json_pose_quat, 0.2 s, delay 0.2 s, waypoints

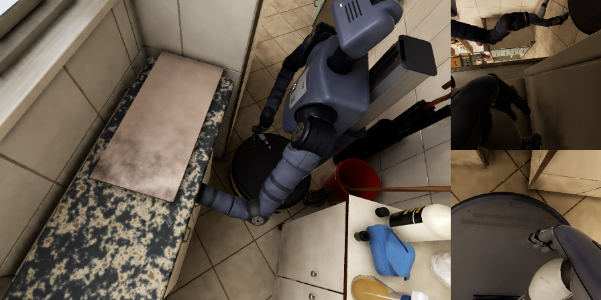R 125 -31 450, -57 44 -70, 63 -31 -71, 96, tips 15 -12 123, 21 106 124, 4 106 125, -13 107 122, -28 104 102. L 464 235 691, 51 -60 -62, 73 69 -6, 18, tips 16 -21 124, 16 -64 124, 6 -43 73, -10 -40 65, -21 -39 59. Camera 295 610 1585, 2 -43 -90, -96 -26 10
{"right": {"position": [0.125, -0.031, 0.450], "rotation": [0.361, -0.795, -0.465, 0.148], "gripper": 0.096, "thumb": [0.015, -0.012, 0.123], "index": [0.021, 0.106, 0.124], "middle": [0.004, 0.106, 0.125], "ring": [-0.013, 0.107, 0.122], "little": [-0.028, 0.104, 0.102]}, "left": {"position": [0.464, 0.235, 0.691], "rotation": [0.391, 0.344, 0.830, -0.197], "gripper": 0.018, "thumb": [0.016, -0.021, 0.124], "index": [0.016, -0.064, 0.124], "middle": [0.006, -0.043, 0.073], "ring": [-0.010, -0.040, 0.065], "little": [-0.021, -0.039, 0.059]}}

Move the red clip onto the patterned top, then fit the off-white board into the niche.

{"right": {"rotation": [0.363, -0.795, -0.463, 0.146]}, "left": {"position": [0.528, 0.232, 0.691], "rotation": [0.390, 0.349, 0.828, -0.198], "gripper": 0.025, "thumb": [0.015, -0.019, 0.125], "index": [0.015, -0.074, 0.126], "ring": [-0.010, -0.040, 0.066]}}
